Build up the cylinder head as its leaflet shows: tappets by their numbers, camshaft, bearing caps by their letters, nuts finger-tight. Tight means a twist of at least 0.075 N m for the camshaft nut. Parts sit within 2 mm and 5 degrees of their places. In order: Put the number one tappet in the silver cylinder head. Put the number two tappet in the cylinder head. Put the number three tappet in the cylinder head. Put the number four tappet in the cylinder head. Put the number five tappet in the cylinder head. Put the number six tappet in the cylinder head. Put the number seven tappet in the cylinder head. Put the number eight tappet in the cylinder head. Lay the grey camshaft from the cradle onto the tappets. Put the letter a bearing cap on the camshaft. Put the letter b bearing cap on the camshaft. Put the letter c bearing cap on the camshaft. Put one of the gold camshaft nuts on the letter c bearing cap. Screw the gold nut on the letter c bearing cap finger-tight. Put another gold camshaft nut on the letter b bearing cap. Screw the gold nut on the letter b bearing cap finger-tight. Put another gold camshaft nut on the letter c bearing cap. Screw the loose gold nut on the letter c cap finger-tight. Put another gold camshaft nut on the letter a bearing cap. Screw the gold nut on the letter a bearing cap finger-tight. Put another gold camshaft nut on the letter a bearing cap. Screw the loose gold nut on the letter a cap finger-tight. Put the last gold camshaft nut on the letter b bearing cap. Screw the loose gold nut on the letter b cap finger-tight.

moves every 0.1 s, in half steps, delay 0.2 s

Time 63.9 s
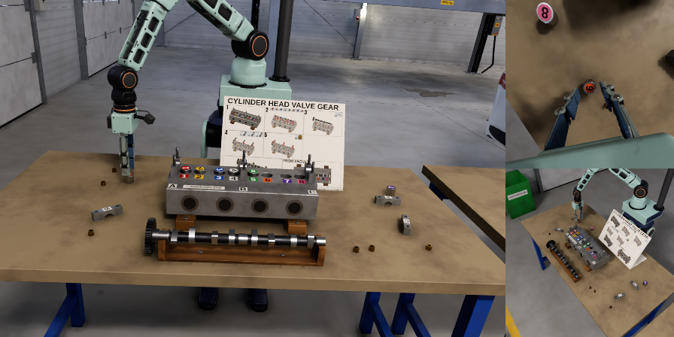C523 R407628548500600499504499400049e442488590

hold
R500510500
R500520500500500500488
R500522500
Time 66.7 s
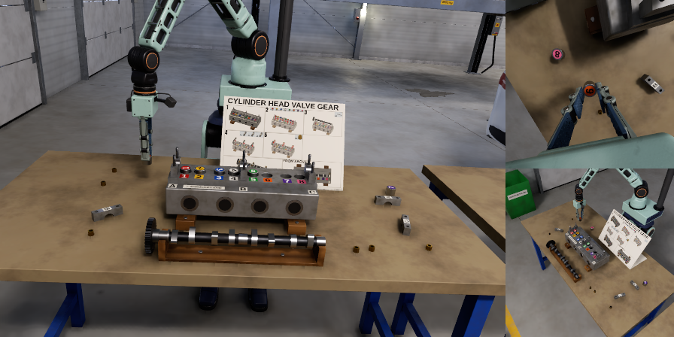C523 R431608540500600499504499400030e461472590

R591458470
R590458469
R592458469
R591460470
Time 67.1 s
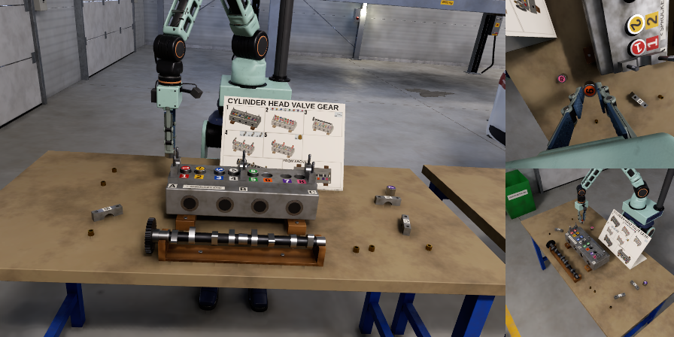C523 R449600534500600499504499400030e473466591

R594458468
R590460469
R592462469
R594464468
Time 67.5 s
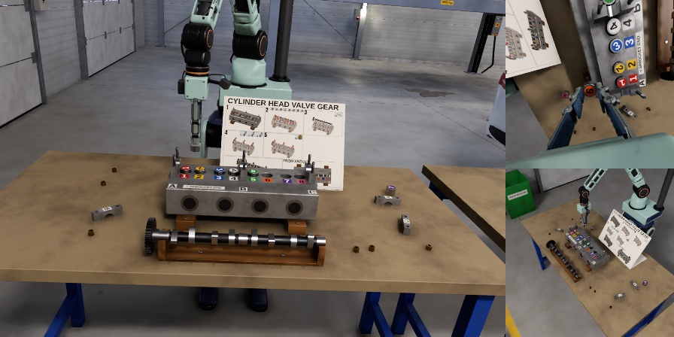C523 R471590527500600500504500400030e484462592

R596468467e531496496
R597472466e529500493
R595484465
R599498465
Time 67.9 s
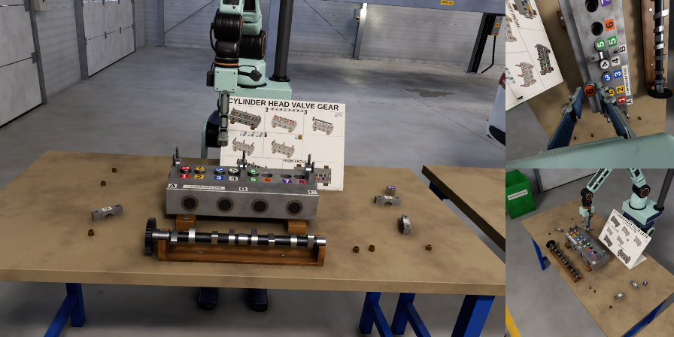C523 R489583521500600500504500400030e491461592

R592522465
R583542466
R561562473
R537570483
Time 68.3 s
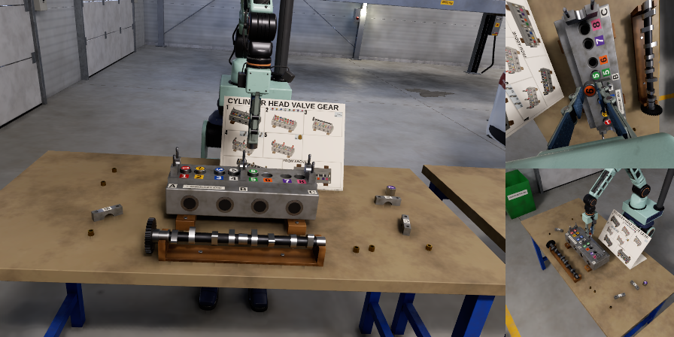C523 R510585514500600500504500400030e499467584

R516558492
R503536498
R498516501
hold
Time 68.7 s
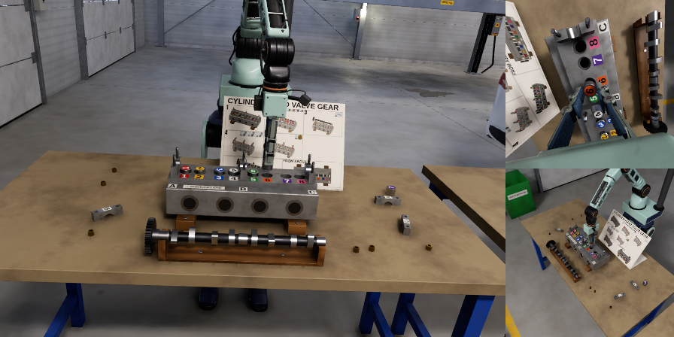C523 R517598511500600500504500400030e502473577

hold
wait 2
R500500500
R500504500
R500508500
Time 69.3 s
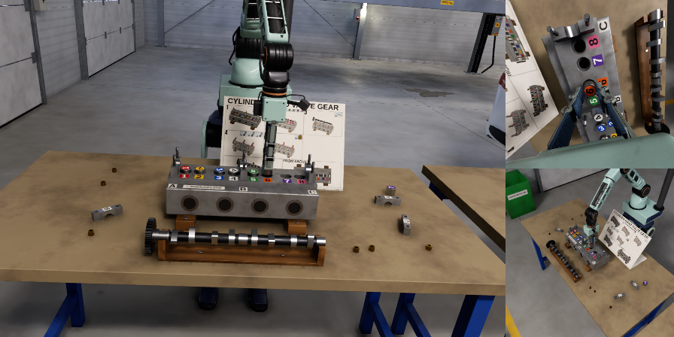C523 R517599511500600500504500400030e502473577

R500510500
R500510500
R500512500
R500512500
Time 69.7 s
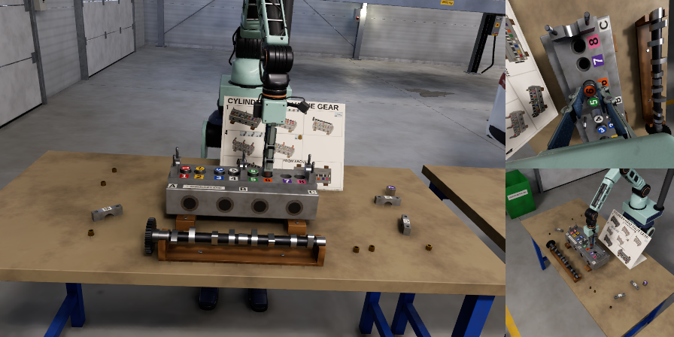C523 R517601511500600500504500400030e502474576

R500512500
R500510500
R500510500
R500510500
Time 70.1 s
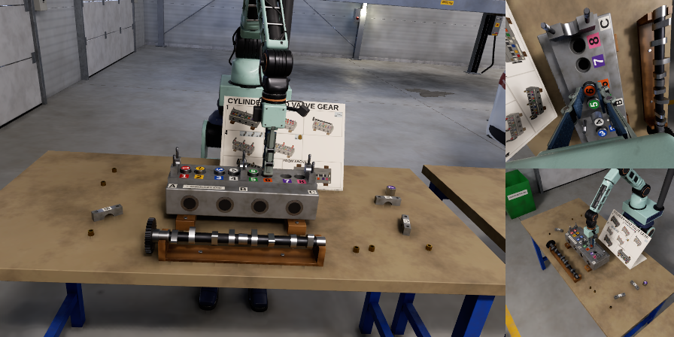C523 R517603511500600500504500400030e503475575

R500508500
R500504500
hold
hold
R500502500500500500511
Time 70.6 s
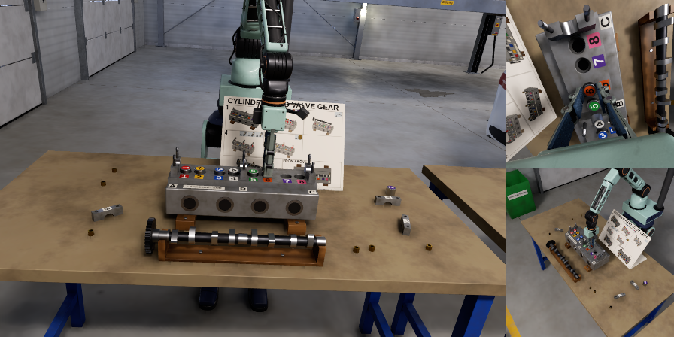C523 R517605511500600500504500400030e503476574

R500500500
hold
R500498500
hold
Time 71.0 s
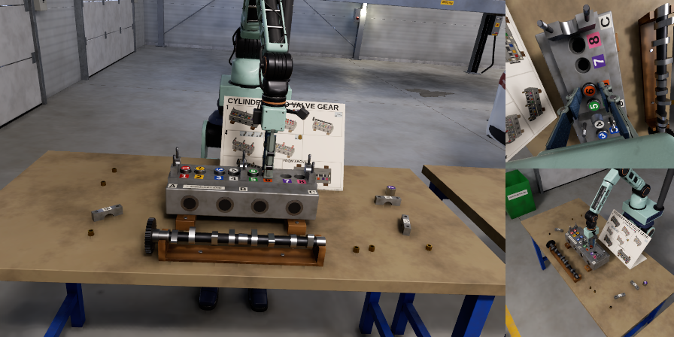C523 R517605511500600500504500400041e503476574

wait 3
R500476500
R506452501500500500507
R530434509e504470531
R560432517
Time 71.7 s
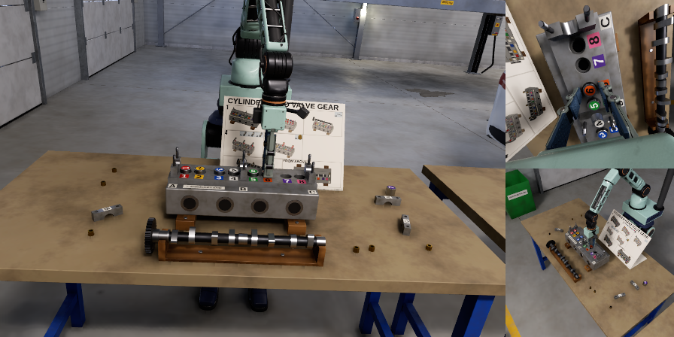C523 R517601510500600500504500400041e503473577

R584446525
R598466531
R603486534
R607498537
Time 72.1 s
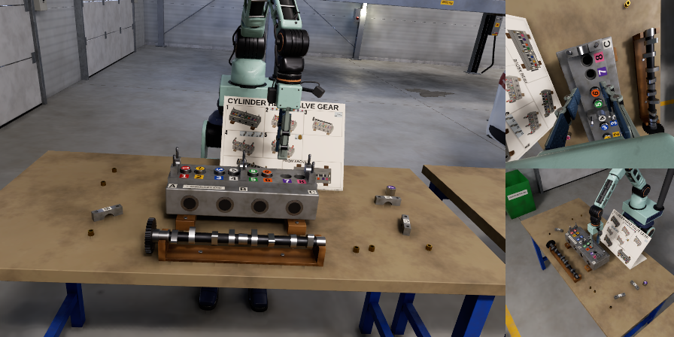C523 R531589515500600499504499400048e509468584

R605508538
R606514539
R604520541
R602526540e547518498
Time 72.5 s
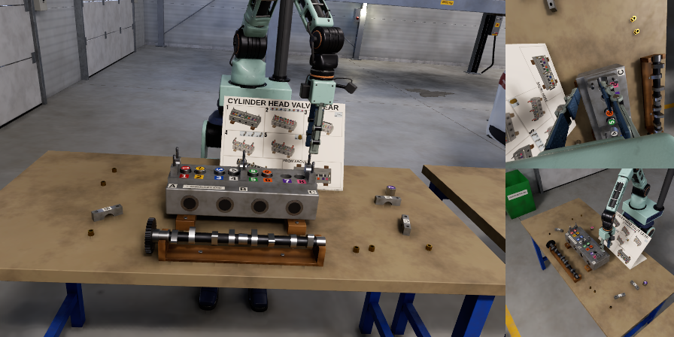C523 R553589523500600500504500400048e520468586

R600530541e548522496
R598532542e553524500
R598534542e557528503
R595538545e557530503
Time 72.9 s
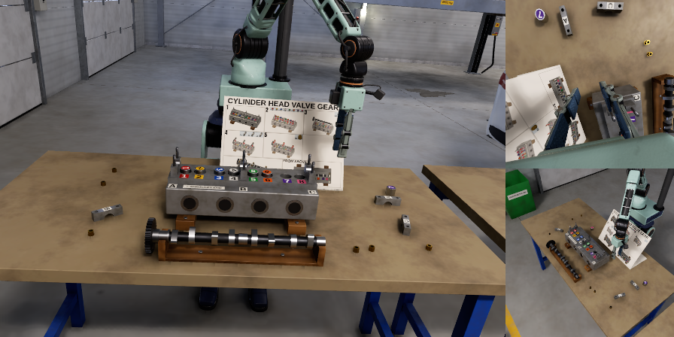C523 R575594532500600500504500400048e531473586

R594540543e558534504
R595544545e561540505
R593548546e562544506
R590550543e562548509
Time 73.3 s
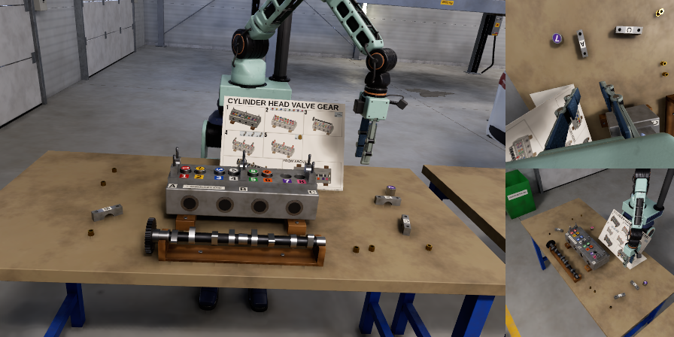C523 R596603542500600500504500400048e544481587

R586552541e560552510
R582558543e558558511
R573566540e554560509
R557566531e546560508
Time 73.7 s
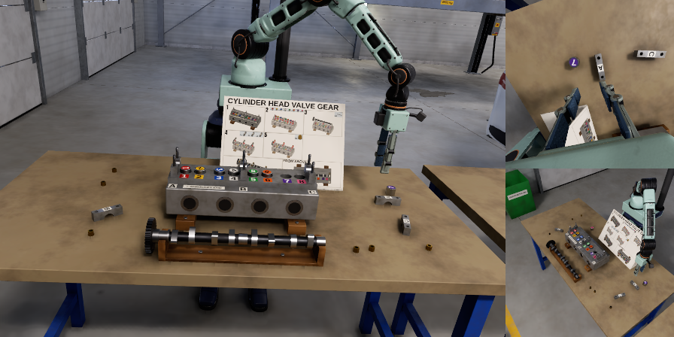C523 R615614552500600500504500400048e558493589

R534552515e528544503
R514538507
R503518501
hold
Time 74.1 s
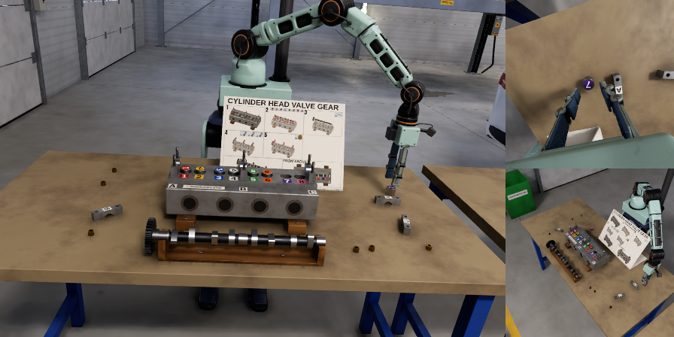C523 R626626557500600500504500400048e565503590

hold
hold
hold
R501510502
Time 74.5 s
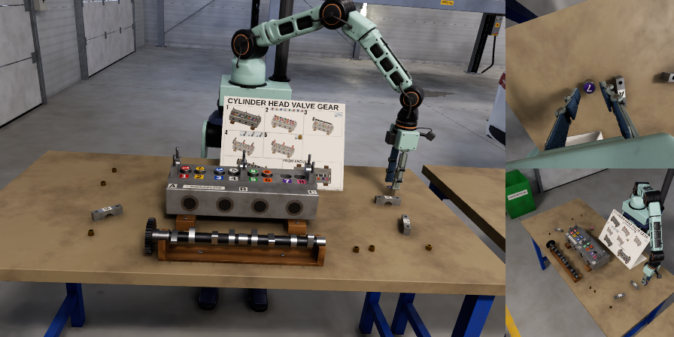C523 R626628558500600500504500400048e565503590

R501520502500500500489
R499522503
R500514500
R498508501
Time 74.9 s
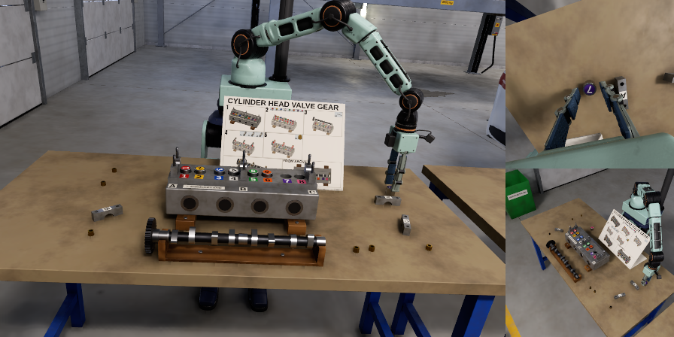C523 R626631558501600500504500400048e566505590

R500502500
hold
R500498500500500500460
R500500500500500500463
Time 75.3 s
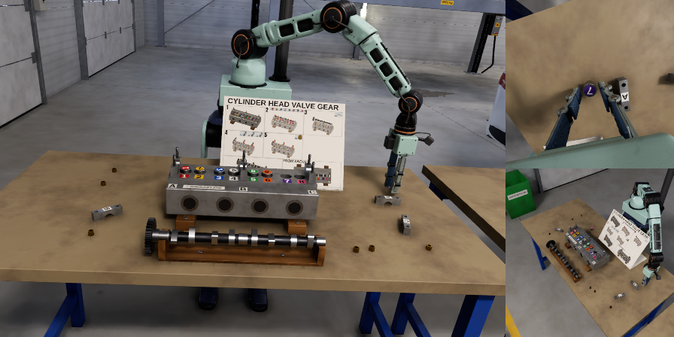C523 R626632558501600500504500400037e566506590

hold
hold
hold
hold
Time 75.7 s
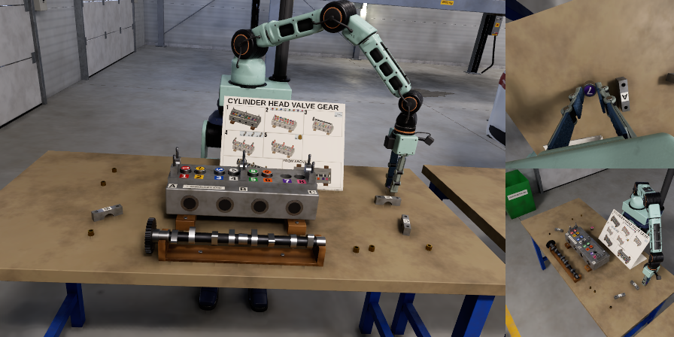C523 R626632558501600500504500400030e566506590

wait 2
R500478500
R493454497
R472434487
R448428477
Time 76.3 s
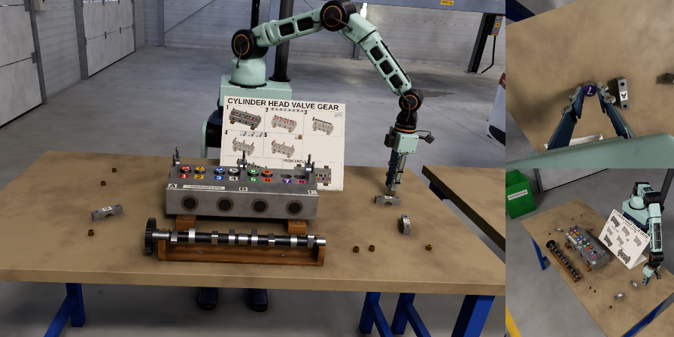C523 R625626557501600500504500400029e565502590

R431430469
R422436466
R415442463e436444488
R415446463e437450489
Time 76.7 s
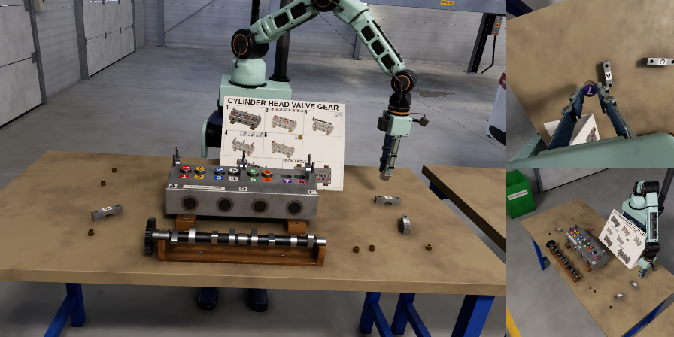C523 R612612551501600500504500400029e554487589

R415448463e441454494
R415450463e441456499
R412450463e440460500
R412452463
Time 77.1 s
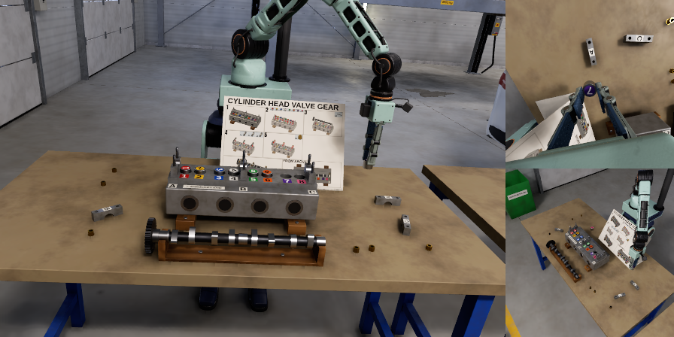C523 R593601543501600500504500400029e540477588

R411452461
R411452461
R411456461
R413458460
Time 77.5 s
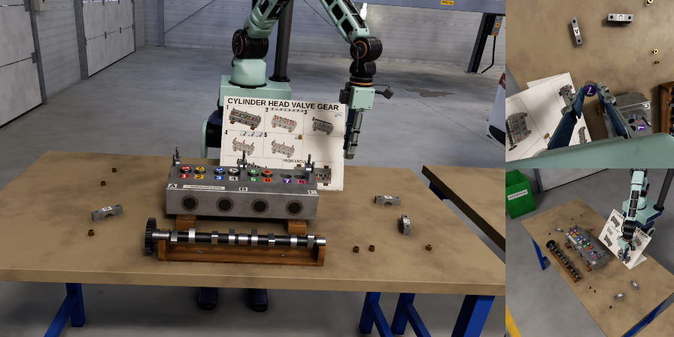C523 R572589534501600500504500400029e527469589

R409462458
R407468454
R407482454
R409498450
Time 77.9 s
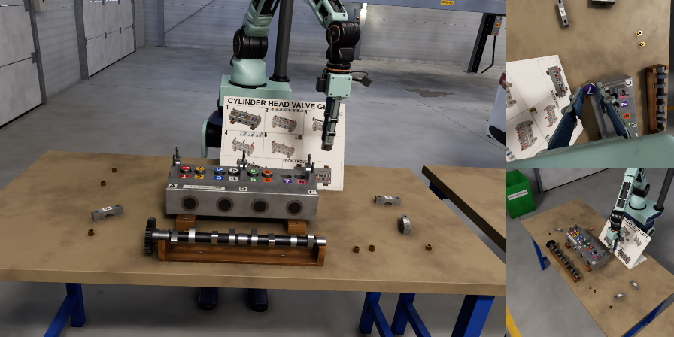C523 R552582524501600500504500400029e517465590

R410520449
R420542453e468524459
R438562462e475532456
R460568474e488534460
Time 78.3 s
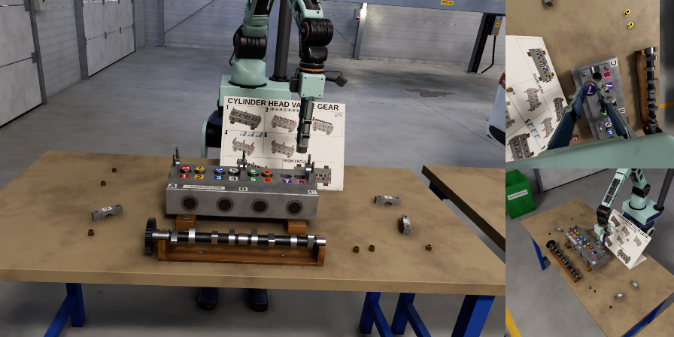C523 R535586515501600500504500400029e510468583

R479556487
R494538494
R500516500
hold
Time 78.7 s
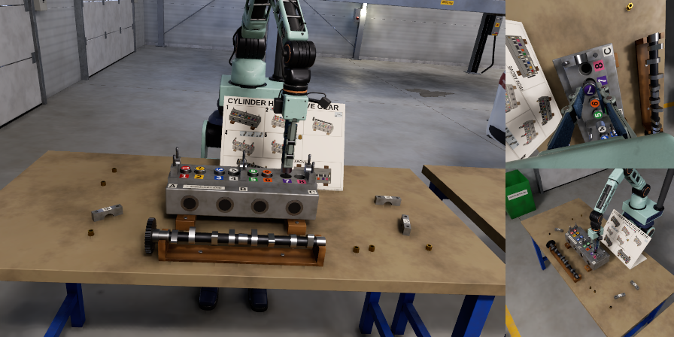C523 R530598511501600500504500400029e508474577

R501500502
hold
hold
hold
hold
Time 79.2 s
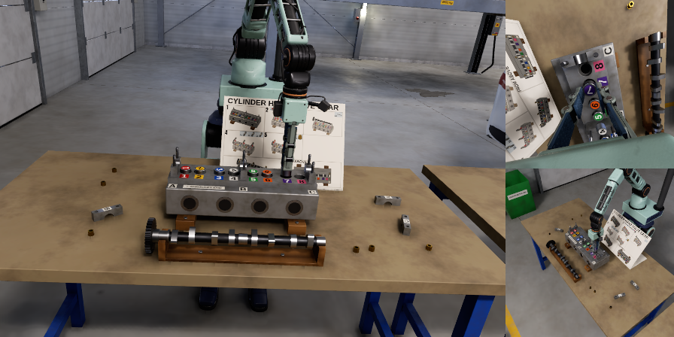C523 R530599511500600500504500400029e508474577

R500504500
R500508500
R500510500
R500510500
R500510500
R500512500
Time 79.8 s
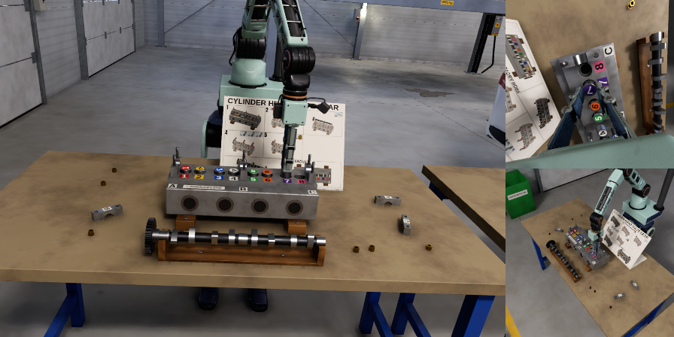C523 R530601511500600500504500400029e509475576

R500510500
R500510500
R500510500
R500512500
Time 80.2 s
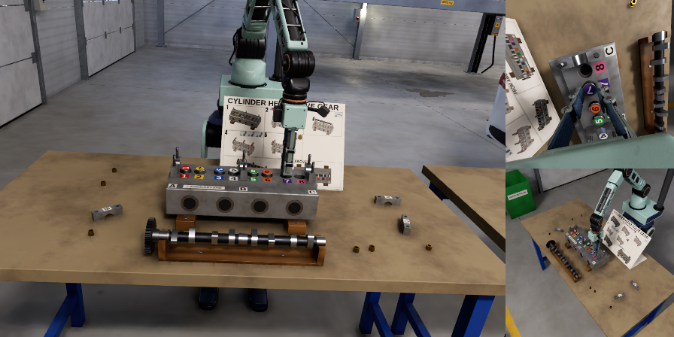C523 R530603511500600500504500400029e509476575

R500510500
hold
hold
R500504500500500500512
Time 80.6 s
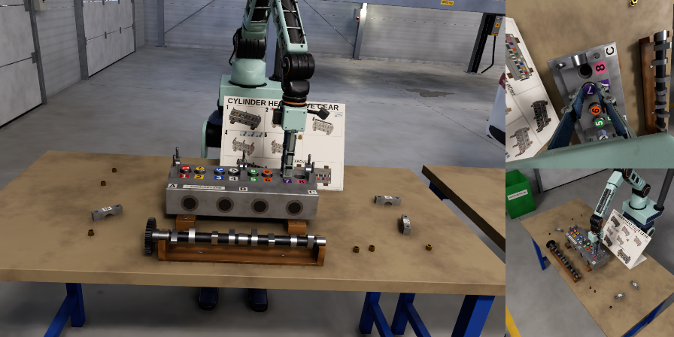C523 R530604511500600500504500400029e509477574

R500500500
R500498500
hold
hold
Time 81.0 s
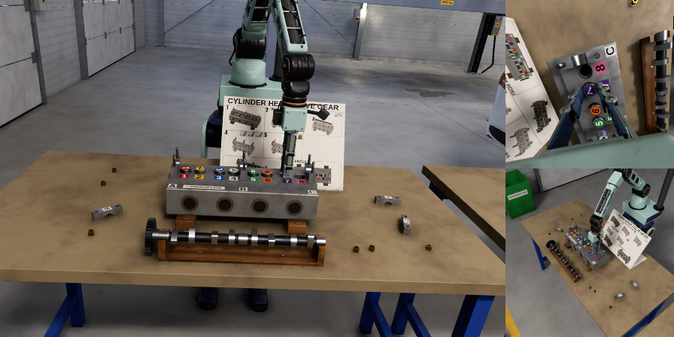C523 R530604511500600500504500400042e509477574

hold
hold
hold
R500478500
R495454503500500500507
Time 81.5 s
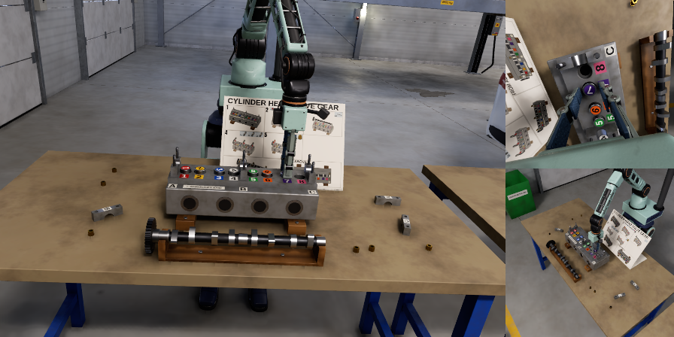C523 R530604511500600500504500400042e509476574

R476440521
R454442543
R434462559
R419486566
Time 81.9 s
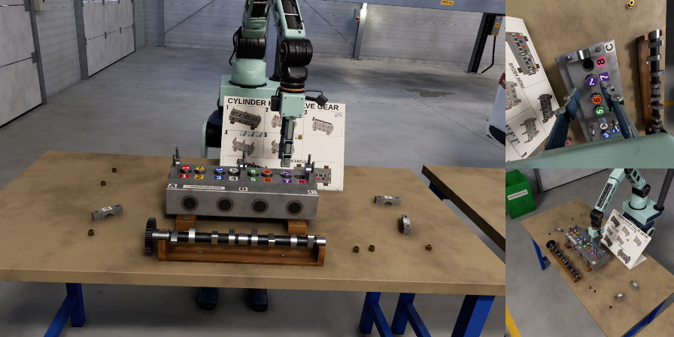C523 R525593516500600499504499400049e506468582

R412508566
R409522566
R407530563
R408532560e457492515
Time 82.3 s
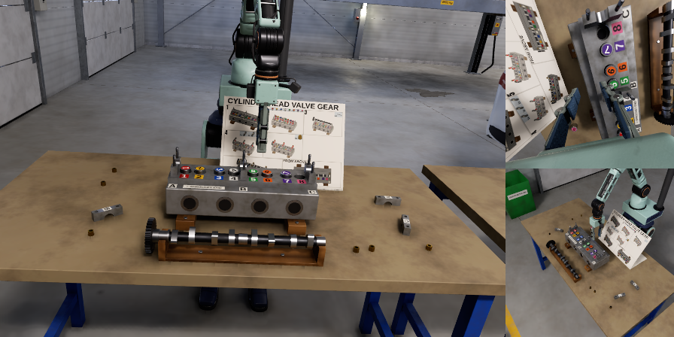C523 R507593530501600499504499400049e498461592

R409534554e455496511
R406536554
R405538552
R405538549
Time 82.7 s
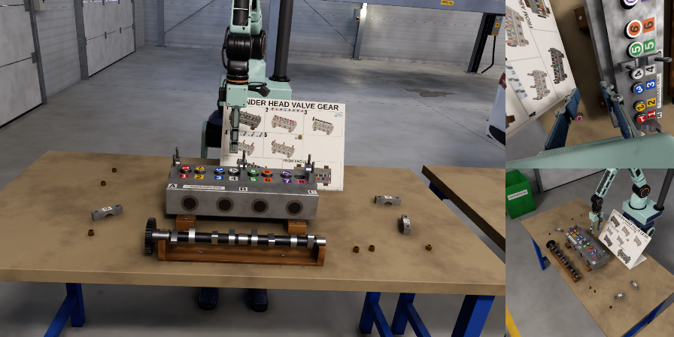C523 R486600542501600499504499400049e488460595

R405540549
R408542545
R408548545
R410554541
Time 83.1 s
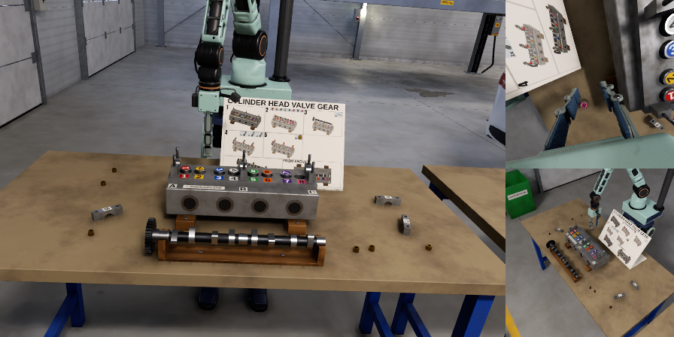C523 R466609552501600500504500400048e477463594

R423564533
R442566525
R465556516
R487538506
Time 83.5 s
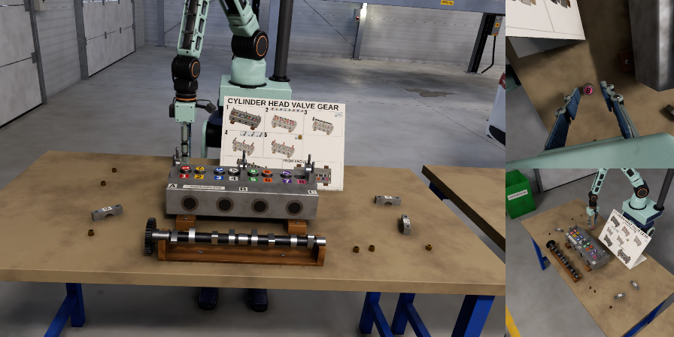C523 R449623559501600500504500400049e463471590

R498518501
hold
hold
hold
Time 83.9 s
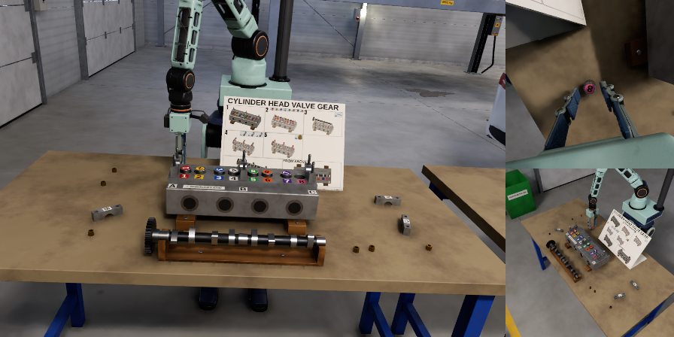C523 R448628560500600500504500400049e461475587

hold
R498510501
R498520501500500500489
R497522499
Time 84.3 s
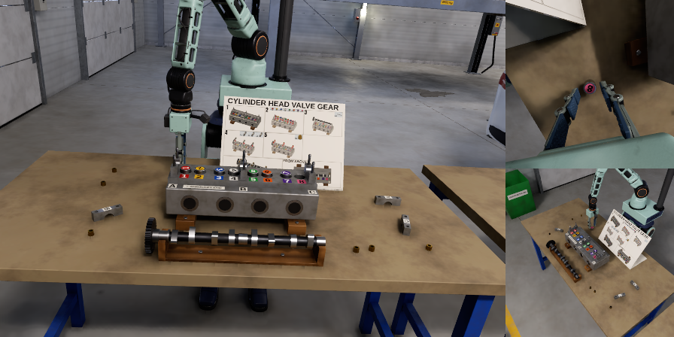C523 R448628560500600500504500400049e460475586

R499516498
R500508500
hold
hold
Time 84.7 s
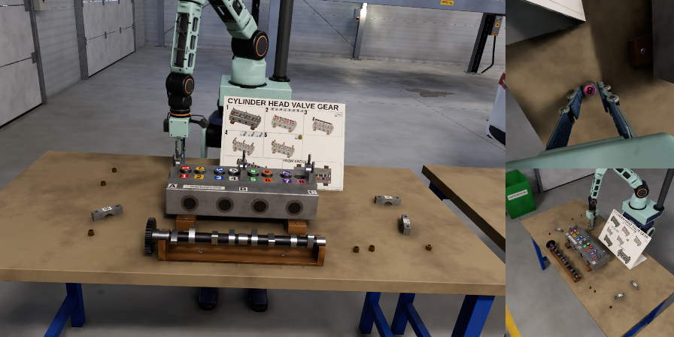C523 R447632560500600500504500400038e459478584

R500500500500500500463
hold
hold
hold
